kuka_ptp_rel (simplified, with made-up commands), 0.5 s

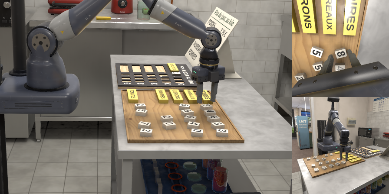R joints 10 59 57 0 64 -121, 638 -104 47, 0 0 -100, 94 35 1, 46. Torso joints 534. Base. Camera 267 -1739 594, 9 95 -31, 100 -8 4

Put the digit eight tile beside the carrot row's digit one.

PTP_REL {A1 0.25, A2 1.32, A3 -0.57, A4 -0.03, A5 -0.67, A6 0.76}
